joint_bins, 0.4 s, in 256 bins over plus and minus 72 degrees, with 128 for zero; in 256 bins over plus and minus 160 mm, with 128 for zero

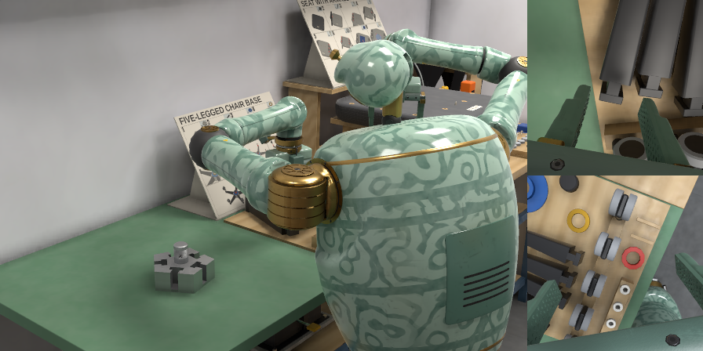R joints 156 62 -114 115 148 -123 132, 477 -330 273, 18 -14 -97, -64 -77 0, 110. L joints 109 5 -87 82 129 -114 -68, 532 -31 114, 0 0 -100, -3 -100 0, 47. Torso joints 176. Base. Camera -883 977 758, 79 -52 -32, -55 -83 0

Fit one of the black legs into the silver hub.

128 128 128 128 128 128 128 255 124 130 126 138 122 132 132 110 128 128 128 128
